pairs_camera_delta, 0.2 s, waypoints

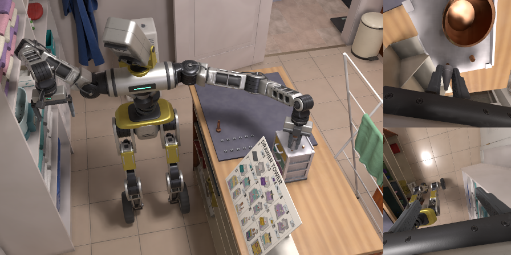R -504 -46 1545, 1 69 73, -98 15 -13, 110. L 428 75 1743, -5 82 57, 95 21 -22, 20. Base. Camera 1547, -1 -69 -73

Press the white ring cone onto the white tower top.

R: position x=+0 y=+0 z=+0 | L: position x=+0 y=+3 z=+4 grip=-20 | base forward=+0 left=+0 turn_left=+0.0
